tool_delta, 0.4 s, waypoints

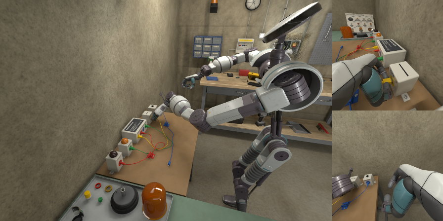R 183 586 1476, -37 77 -52, -81 1 59, 12, tips 24 36 133, 26 81 135, 9 54 93. L -120 765 1227, -50 84 19, 33 -1 94, 2, tips 23 -42 133, 27 -72 136, 9 -55 78. Base. Camera 803, 0 49 87, 100 1 0

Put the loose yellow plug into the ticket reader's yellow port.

R499501501500500500501t500500500i500500500m500500500 L501502501499499500499t500501500i500500500m500500500 B500500500
